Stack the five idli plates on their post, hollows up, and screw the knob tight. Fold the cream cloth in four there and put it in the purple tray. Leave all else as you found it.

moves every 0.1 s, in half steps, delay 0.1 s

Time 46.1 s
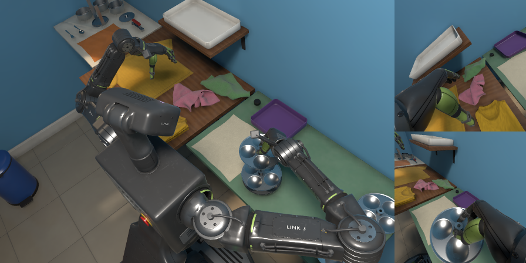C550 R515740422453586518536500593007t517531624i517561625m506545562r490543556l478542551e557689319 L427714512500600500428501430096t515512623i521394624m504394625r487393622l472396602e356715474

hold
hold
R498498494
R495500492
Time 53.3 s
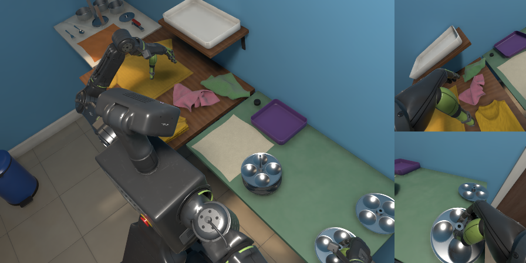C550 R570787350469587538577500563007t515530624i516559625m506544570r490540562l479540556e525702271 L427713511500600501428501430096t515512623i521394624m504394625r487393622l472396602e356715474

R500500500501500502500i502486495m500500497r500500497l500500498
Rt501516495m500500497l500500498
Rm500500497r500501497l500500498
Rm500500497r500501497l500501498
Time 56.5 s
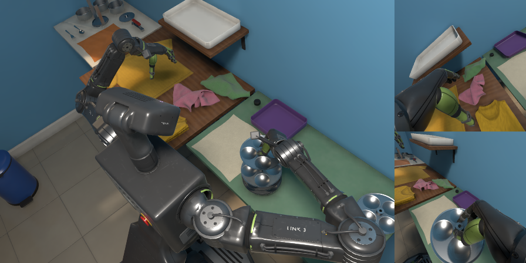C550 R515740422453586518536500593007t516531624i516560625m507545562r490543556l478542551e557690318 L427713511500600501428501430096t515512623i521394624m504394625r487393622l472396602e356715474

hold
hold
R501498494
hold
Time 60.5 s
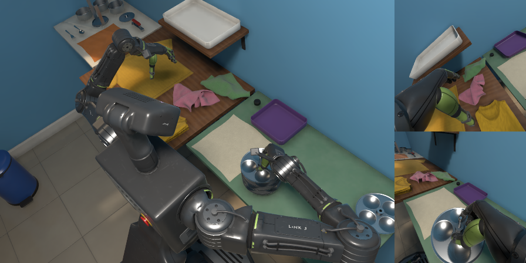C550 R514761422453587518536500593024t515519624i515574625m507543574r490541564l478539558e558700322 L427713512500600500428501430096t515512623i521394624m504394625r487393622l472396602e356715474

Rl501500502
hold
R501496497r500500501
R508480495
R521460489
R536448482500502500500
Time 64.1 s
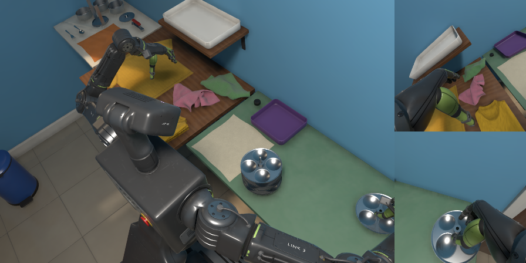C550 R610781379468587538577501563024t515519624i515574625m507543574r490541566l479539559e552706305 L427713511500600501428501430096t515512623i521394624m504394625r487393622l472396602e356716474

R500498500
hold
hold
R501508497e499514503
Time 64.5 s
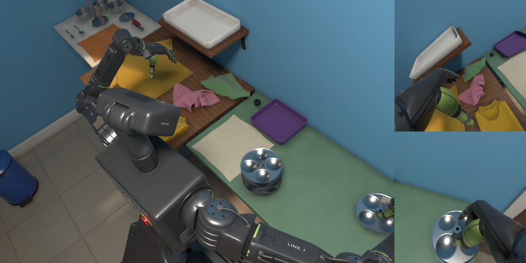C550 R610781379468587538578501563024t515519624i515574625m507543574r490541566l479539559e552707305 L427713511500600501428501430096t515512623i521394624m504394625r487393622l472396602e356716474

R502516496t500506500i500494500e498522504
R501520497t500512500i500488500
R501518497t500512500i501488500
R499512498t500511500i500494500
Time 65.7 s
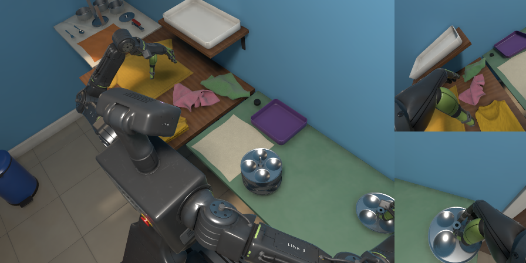C550 R610787379468587538578501563007t515530624i516561625m507544570r490541562l479539556e552711307 L427713511500600501428501430096t515512623i521394624m504394625r487393622l472396602e356716475

hold
Ri503485495m500500497r500501497l500500498
hold
R497494499m500500497r500501497l500501498
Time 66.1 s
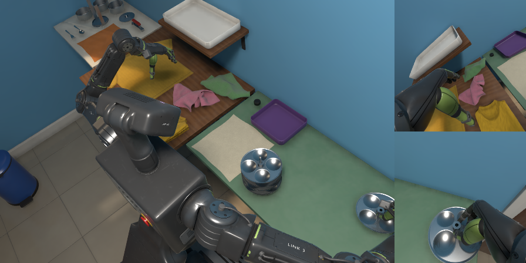C550 R610787379468587538578501563007t515530624i516561625m507544566r490541559l479540553e552711307 L427713511500600501428501430096t515512623i521394624m504394625r487393622l472396602e356716475

R497480499
R494462502m500501498r500501498l500501498
R476444508502494499500
R455434519502486499500
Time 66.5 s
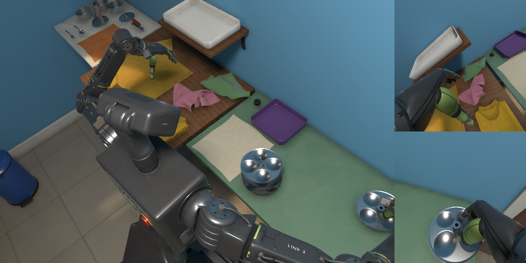C550 R608780379468587538576500564007t515531624i517561625m507545564r490542556l478541551e551707303 L427713511500600501428501430096t515512623i521394624m504394625r487393622l472396602e356716475

R437434528500482500500
R426436532500480500500
R423438535500478500500
R423438535501476502500
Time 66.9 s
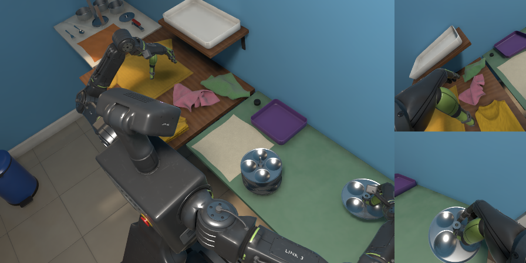C550 R593766386463587533566500575007t515531624i517561625m507545563r490542556l478541551e549701297 L427713511500600501428501430096t515512623i521394624m504394625r487393622l472396602e356715475

R421438536501476502500t503516495m500500499r499501500l500501500
R421438536500478500500
R423438535500478500500
R421438533501478502500
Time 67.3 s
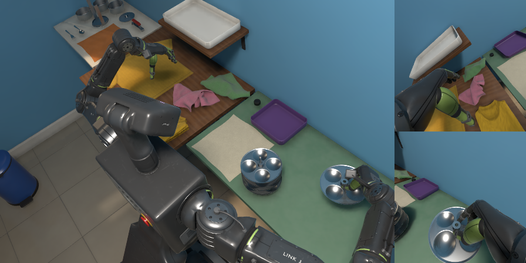C550 R576753394458587526552500585007t516531624i517561625m507545562r489543556l478542551e548698295 L427713511500600501428501430096t515512623i521394624m504394625r487393622l472396602e356715475

R418442535501478502500
R416450536498480501500
R413458538500484500500
R411466539500488500500e512488519
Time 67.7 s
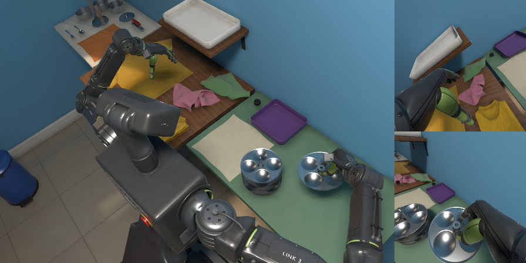C550 R558742402454587520540500592007t516531624i517561625m507545562r489543556l478542551e549697297 L427713511500600501428501430096t515512623i521394624m504394625r487393622l472396602e356715475

R407478540501492502500
R405486541501496502500
R404496539
R406498538
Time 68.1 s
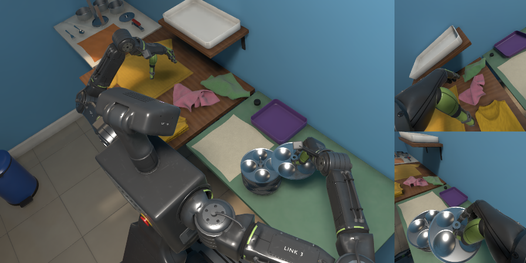C550 R537740412453587518536500593007t516531624i517561625m507545562r489543556l478542551e552695303 L427713511500600501428501430096t515512623i521394624m504394625r487393622l472396602e356716474

R406498538500500500500
R409498539e522492562
R425498531e518494555
R445498521
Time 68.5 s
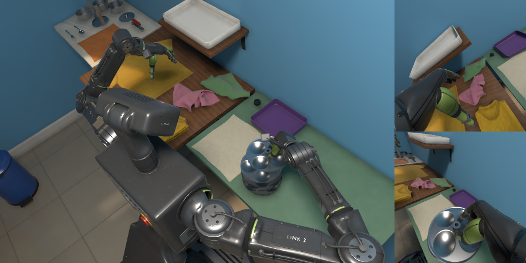C550 R518740420453587518536500593007t516531624i517561625m507545562r489543556l478542551e557695315 L427714512500600501428501430096t515512623i521394624m504394625r487393622l472396602e356715475

R470498509
hold
Rt503516495
hold
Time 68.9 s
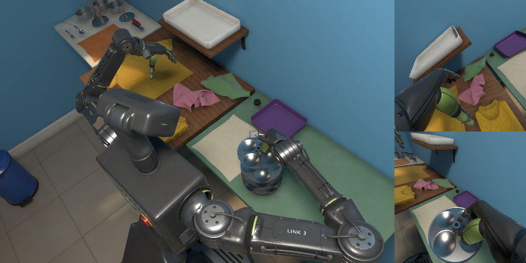C550 R514740422453587518536500593007t516531624i517561625m507545562r489543556l478542551e557695318 L427713512500600501428501430096t515512623i521394624m504394625r487393622l472396602e356715475

hold
hold
hold
R500500496
hold
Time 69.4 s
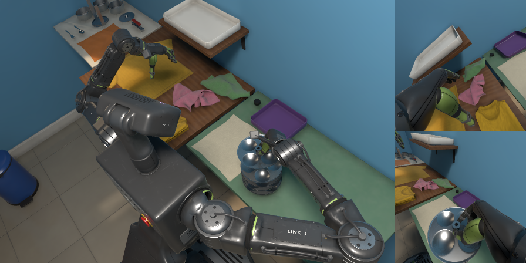C550 R515740422453586518536500593007t517531624i517561625m507545562r489543556l478542551e557695318 L427713512500600500428501430096t515512623i521394624m504394625r487393622l472396602e356715475

R500498496
hold
hold
R502498496
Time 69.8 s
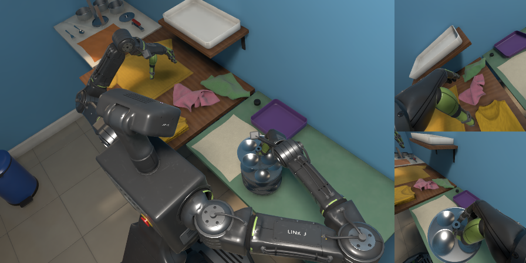C550 R515740422453586518536500593007t517531624i517561625m507545562r489543556l478542551e557695318 L427713512500600500428501430096t515512623i521394624m504394625r487393622l472396602e356715475

R504500495
R506504494
R504508495
R501508497
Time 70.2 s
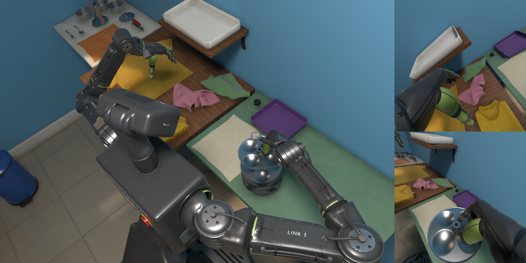C550 R516741421453586518536500593007t517531624i517561625m507545562r489543556l478542551e557696317 L427713512500600501428501430096t515512623i521394624m504394625r487393622l472396602e356715475

R499508498
R499508498
R501510497
R501510497
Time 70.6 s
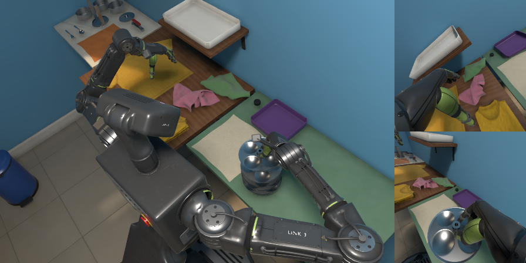C550 R516744421453586518536500593007t517531624i517561625m507545562r489543556l478542551e557697317 L427713512500600500428501430096t515512623i521394624m504394625r487393622l472396602e356715475

R501508497
R499504498
hold
hold
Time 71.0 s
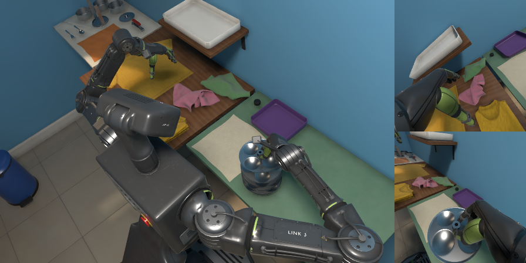C550 R516745421453586518536500593007t517531624i517561625m507545562r489543556l478542551e557698318 L427713512500600501428501430096t515512623i521394624m504394625r487393622l472396602e356715475

R500498496
hold
R500506496
R500522496
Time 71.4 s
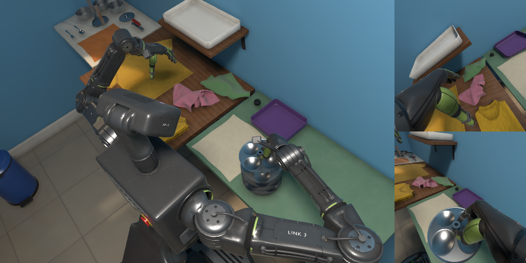C550 R516746421453587518536500593007t517531624i517561625m507545562r489543556l478542551e557698317 L427713512500600501428501430096t515512623i521394624m504394625r487393622l472396602e356715475

R500532496
R498532497
R499522498t500508498i500492498
R499510498t500499500i500499500
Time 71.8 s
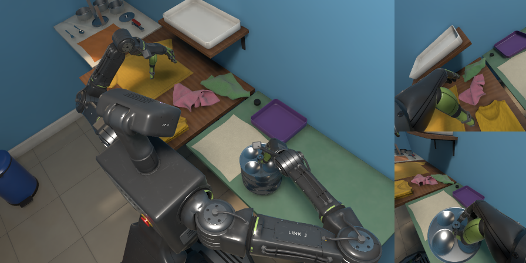C550 R516753421453586518536500593007t517531624i516561625m507545562r489543556l478542551e557701318 L427713512500600500428501430096t515512623i521394624m504394625r487393622l472396602e356715475

Rt500498500i500502500
Rt500496500i500504500
Rt500491500i500512500m500500502r500499502l500499501
R501500497t499490500m500499507r500500504l501498505
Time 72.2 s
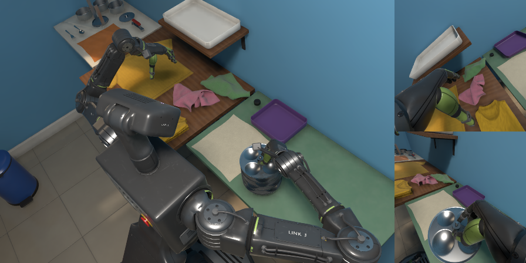C550 R515753421453586518536500593015t517525624i516566626m507545563r489543557l478542551e557701318 L427713512500600500428501430096t515512623i521394624m504394625r487393622l472396602e356715475

Rt498494500i499508500m500498508r500499505l500499503
Ri499502500m499499507r500499503l501499506
Rm499500505r501497504l501499504
Rr501498504 Li501500500r500508501l500501501
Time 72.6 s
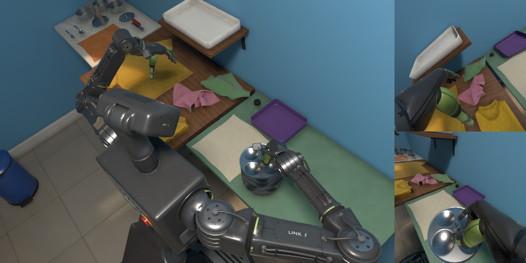C550 R516753421453586518536500593024t515519624i515574626m506543572r490541562l478540557e557701318 L427713512500600500428501430096t515512623i521394624m504394625r487393622l472396602e356715475

Rm500500502 Li502500500m501500500r500538496l502520507
Ri499500500r500500502l500500501 Lm502500500r502563471l505552499
Rm500500501l500500501 Li502500500r502554450l507563471
Lr502527451l505542452
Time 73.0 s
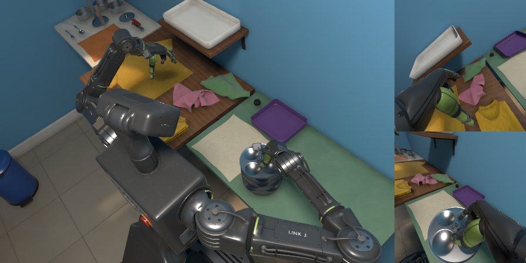C550 R516753421453586518536500593024t515519624i515574626m506543573r490540565l479539559e557701318 L427713512500600501428501430096t515512623i523394624m506394625r489455595l477447601e356715475

Rr500500501 Lr501505472
Ri500500499 Ll500500484
Rt500501500 Ll501500498
R504490495 L512504493t500489501i500515501m500512500r500500499l501500497
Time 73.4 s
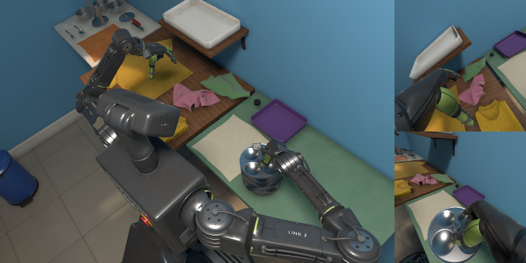C550 R516754421453587518536500593024t515519624i515574625m506543574r490540566l479539559e557701318 L427713512500600501428501430096t515512623i524395624m506394625r490460567l479462563e356715475

R512474493 L533518481t500488501
R522460486i500500501 L553530471t500487501i500513500m500512500
R530456481e494470471 L569536466t500488500i500510500m500512500
R533458477 L570538465t500487500i500512500m500512500e497436511
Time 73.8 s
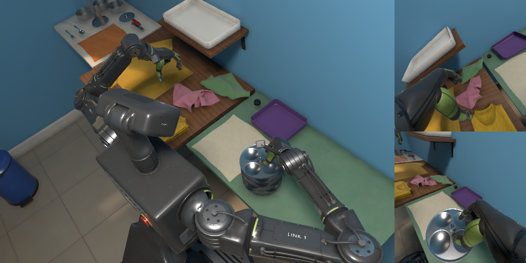C550 R520746419453587518536500593023t515520624i515574626m506543574r490540566l479539559e556697313 L438720507500600500428500430072t515497624i524412625m506409625r490460566l479461560e356710476

R532468473 L559534470t500488500i500511500m500512500e512470516
R530480469 L551530473t500490500i500505500m500506500e540530522
R530482469 L554528473t500497500i500503500m500505500
R539484461 L564536470t500497500m500504500
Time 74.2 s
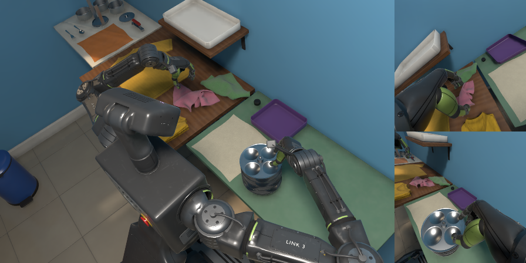C550 R527741413453587518536500593023t515520624i515574626m506543574r490540566l479539559e553694305 L450727501500600500428500430049t515485624i524422626m506420625r490460566l479461560e363712480

R550490448 L576544464i500503500m500502500r500500499
R554490440 L585546466t501489498i499507499m500506498r500500498l500499498
R555490437 L587548473502498499500t500497500i500502500m500502500r500500499l500499500
R555490437 L588552485502496499500t500501500i500498500m501500500r500500501l500500501
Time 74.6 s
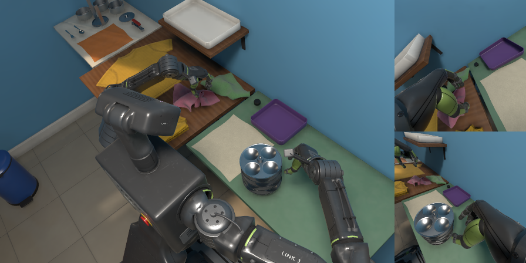C550 R539739400453587518536500593023t515520624i515574626m506543574r490540566l479539559e546694292 L468738495500600500429500430037t516478624i523427625m506425624r490460565l479461558e383725484

R554492440500498500500 L586554498502494499500r500500501
R551492442 L584554513500494500500
R549490446 L582552529499492498500
R541492456500500500500 L578550541501490497500
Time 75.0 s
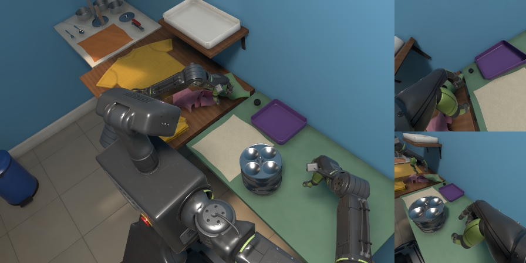C550 R551738387453586518536500593023t515520624i515574626m506543574r490540566l479539559e540694284 L487750497500600500432500426044t515483624i524423625m507423625r490460566l479461560e401734483

R527494469 L574550550502488499500e569524485
R513496483 L569550558502488499500e568518483
L569550561502488499500
L567548562501486497500
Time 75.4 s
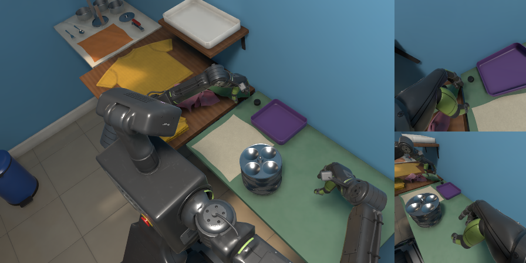C550 R555737383453586518536500593023t515520624i515574626m506543574r490540566l479539559e538694282 L504762509499600500439499421044t515483624i524423625m507423625r490460566l479461560e416737480

L564548561501488497500
L554554551502490499500
L540560541502492499500
R497496499 L524556527
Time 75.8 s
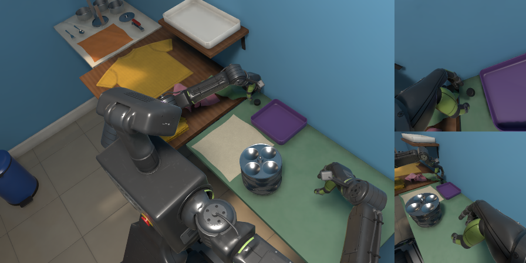C550 R555737383453586518536500593023t515520624i515574626m506543574r490540566l479539559e538694282 L517774519499600500445499416044t515483624i524423625m507423625r490460566l479461560e431736476

L510548515
L500530507
hold
hold
